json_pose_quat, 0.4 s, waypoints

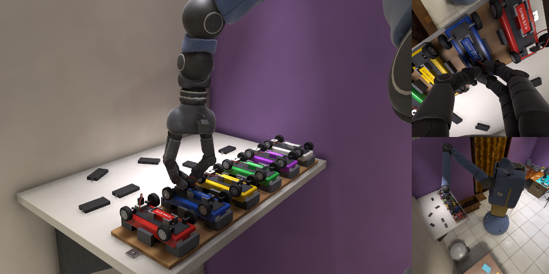R 368 -644 886, 5 7 -100, 96 28 7, 0, tips 0 -10 176, 15 14 178, -15 2 175. Base. Camera 356 109 1231, -4 -95 -31, -100 3 3
{"arm": {"position": [0.368, -0.644, 0.886], "rotation": [0.000, -0.597, -0.801, -0.042], "gripper": 0.000, "thumb": [0.000, -0.010, 0.176], "index": [0.015, 0.014, 0.178], "middle": [-0.015, 0.002, 0.175]}, "base": [0.000, 0.000, 0.000]}

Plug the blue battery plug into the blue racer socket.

{"arm": {"position": [0.372, -0.650, 0.882], "rotation": [0.001, -0.596, -0.802, -0.044], "thumb": [0.000, 0.002, 0.171], "index": [0.015, -0.007, 0.168], "middle": [-0.015, -0.003, 0.172]}, "base": [0.000, 0.000, -0.001]}
